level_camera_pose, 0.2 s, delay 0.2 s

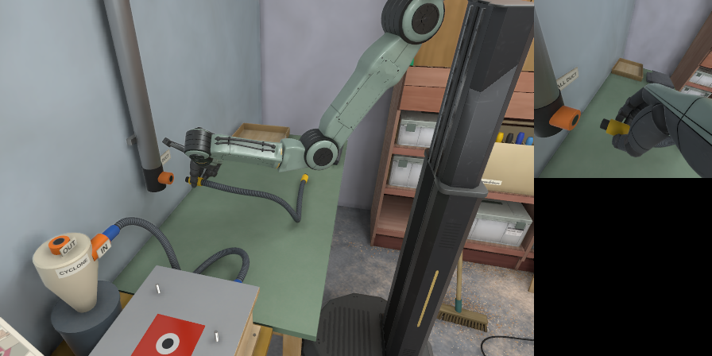R -241 591 979, -34 93 15, 37 -1 93, 23, tips 19 33 149, 31 75 150, 8 75 150, -13 52 67. Base. Camera 838, -1 52 86, 100 1 0
R440648495466593515537499593023t500500500i500500500m500500500r500500500 B500500500

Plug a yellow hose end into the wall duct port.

R435647493465593512534500594008t503532489i498485495m499484493
